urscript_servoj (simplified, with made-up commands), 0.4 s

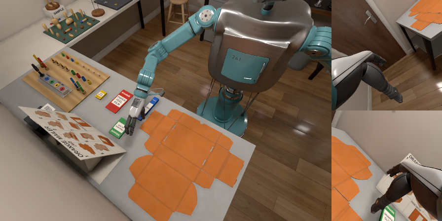R joints 49 46 -29 93 36 -57 25, 656 -347 135, 30 1 -95, 95 2 30, 96, tips 15 -12 123, 21 106 124, 4 106 125. L joints -22 43 65 136 72 -93 2, 311 468 178, 0 0 -100, -100 0 0, 96, tips 15 12 123, 21 -106 124, 4 -106 125. Torso joints 240. Base. Camera 930 -13 853, -47 -29 -83, -46 89 -5
right: servoj([0.8534, 0.8109, -0.5014, 1.6296, 0.6218, -0.9959, 0.4358])
right: rq_move(0)
right: set_thumb([0.015, -0.012, 0.123])
right: set_index([0.021, 0.106, 0.124])
right: set_middle([0.004, 0.106, 0.125])
left: servoj([-0.3839, 0.7491, 1.1262, 2.3768, 1.2525, -1.6209, 0.0336])
left: rq_move(0)
left: set_thumb([0.015, 0.012, 0.123])
left: set_index([0.021, -0.106, 0.124])
left: set_middle([0.004, -0.106, 0.125])
set_torso([0.240])
set_base([0.000, 0.000, 0.0000])

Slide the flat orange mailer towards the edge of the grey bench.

right: servoj([0.7794, 0.7384, -0.5286, 1.4798, 0.5517, -0.8199, 0.4071])
right: rq_move(73)
right: set_thumb([0.015, 0.007, 0.124])
right: set_index([0.021, 0.087, 0.125])
right: set_middle([0.004, 0.087, 0.125])
left: servoj([-0.2432, 0.9208, 0.7384, 2.4032, 1.0832, -1.4585, 0.2870])
set_base([0.000, 0.000, -0.0001])
